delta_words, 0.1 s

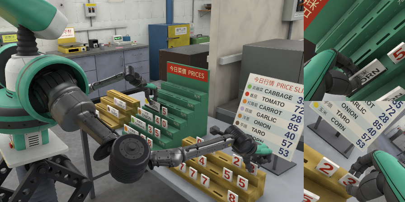R 340 536 758, 16 98 13, 77 -20 61, 18, tips 15 30 125, 24 63 125, 6 63 125, -10 41 66, -21 39 60. L -14 487 1296, 6 99 13, -82 13 -56, 2, tips 15 -39 125, 24 -56 126, 6 -55 126, -10 -42 56, -22 -42 51. Base. Camera 662, -1 35 94, 100 3 0

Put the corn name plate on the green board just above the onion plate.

R right 0 tipaway 0 open 1t500500500i500501500m500500500r500500499l500500500 L down 5 near 1 tipnear 1 tipright 1 close 2t500488496i499506498m501506498r500500500l500500500 B500500500
